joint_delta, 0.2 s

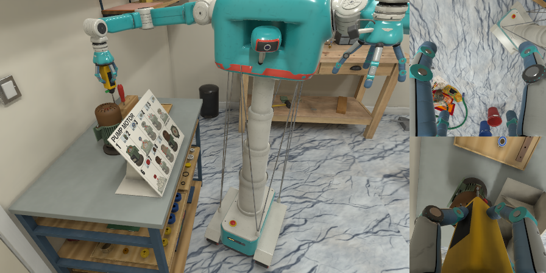R joints 3 84 -1 91 84 -91 -83, 347 -614 1148, 1 0 -100, 10 99 0, 35, tips 0 -25 122, 24 0 121, 0 24 121, -25 0 122. L joints 55 80 -26 124 -75 110 -31, 341 344 1304, 0 0 -100, 0 -100 0, 126, tips 0 73 123, 73 0 123, 0 -73 123, -73 0 123. Torso joints 671. Base. Camera 1059 257 1528, -73 -40 -56, -46 89 -3

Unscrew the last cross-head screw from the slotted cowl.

R501498498502498501503485t500524487i466500478m500467478r534500478 L498502501501500499499500 B500500500
